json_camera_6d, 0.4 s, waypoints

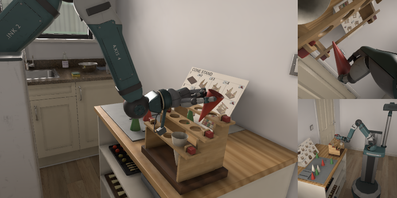R 195 -8 654, 93 -6 -36, 33 -28 90, 30, tips 15 16 125, 15 77 126, 7 44 71. Base. Camera 473, 4 -95 -31
{"arm": {"position": [0.195, -0.008, 0.654], "rotation": [0.152, 0.959, 0.241, 0.329, -0.279, 0.902], "gripper": 0.030, "thumb": [0.015, 0.016, 0.125], "index": [0.015, 0.077, 0.126], "middle": [0.007, 0.044, 0.071]}, "base": [0.000, 0.000, 0.000]}

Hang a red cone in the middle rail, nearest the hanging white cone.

{"arm": {"position": [0.175, 0.041, 0.675], "rotation": [0.160, 0.957, 0.244, 0.315, -0.283, 0.906], "gripper": 0.027, "thumb": [0.015, 0.018, 0.125], "index": [0.015, 0.075, 0.126], "middle": [0.007, 0.044, 0.072]}, "base": [0.000, 0.000, 0.000]}
